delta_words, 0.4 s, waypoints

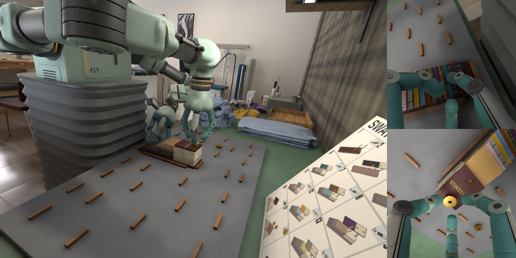R 26 217 539, 0 100 0, 17 0 99, 37, tips 0 -26 147, 24 13 146, -22 14 147. L -133 280 619, -32 66 -68, -93 -9 36, 10, tips 0 0 146, 16 -10 109, -16 -9 108. Base. Camera 330, 3 34 94, 100 -8 0

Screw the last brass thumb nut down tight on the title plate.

R right 22 up 6 away 27 ccw 42t500500499i499500500m499499500 L down 11 away 1 tipaway 1 open 6t500510505i500501500m500500500 B500500500
